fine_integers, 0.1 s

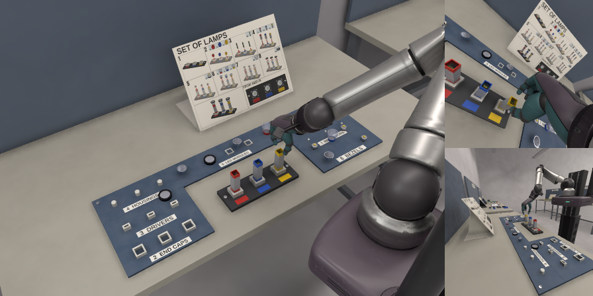R 458 -107 113, 2 -1 -100, 98 -18 3, 19, tips 15 23 124, 15 71 126, 6 43 73, -10 41 65, -22 39 59. Camera -89 574 962, 55 -46 -70, -67 -75 -3
45760,-10738,11296,23986,19892,161,1889,1483,2322,12424,1526,7081,12558,632,4342,7331,-987,4052,6467,-2179,3912,5857

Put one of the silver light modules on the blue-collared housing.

45453,-14837,13263,24197,19719,132,1796,1476,2479,12373,1522,6860,12507,623,4356,7393,-988,4053,6541,-2161,3917,5882
